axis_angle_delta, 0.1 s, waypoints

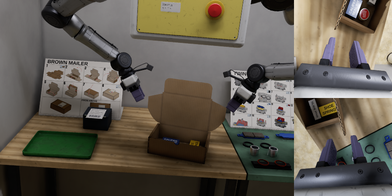R 361 -205 210, 10 46 -88, 98 -22 -1, 34. L 390 192 197, -3 -52 -85, -99 -10 9, 34. Base. Camera -938 -27 664, 93 13 -33, 16 -99 6

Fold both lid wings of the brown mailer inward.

right position: 0.0 0.0 0.1
left position: 2.2 -1.1 -1.0; rotation: -0.43 -0.35 -0.83 13.8
base: 0.0 0.0 0.0
